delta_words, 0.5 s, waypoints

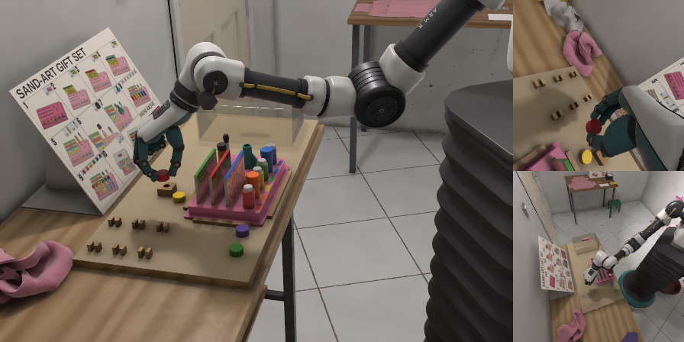R -209 587 1085, -1 100 0, -97 -1 -24, 19, tips 15 29 124, 24 64 125, 6 63 125, -10 42 56, -22 42 51. Base. Camera 1541, -2 48 88, 100 5 0

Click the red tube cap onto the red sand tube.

R right 119 up 36 near 18 ccw 16 close 15t501513496i499494499m500494498r500500500l500500500 B500500500
